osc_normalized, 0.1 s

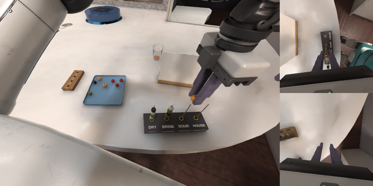R 599 -395 177, 0 0 -100, -24 -97 0, 30. L 385 -73 185, 0 0 -100, -91 -41 0, 22. Base. Head 20 51. Camera 142 26 444, 60 22 -77, 34 -94 0

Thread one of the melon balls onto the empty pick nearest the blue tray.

[0.000, 0.000, 0.000, 0.000, 0.000, 0.000, 0.53, 0.008, -0.005, -0.032, 0.000, 0.000, 0.000, 0.74, 0.000, 0.000, 0.000, 0.000, 0.000]
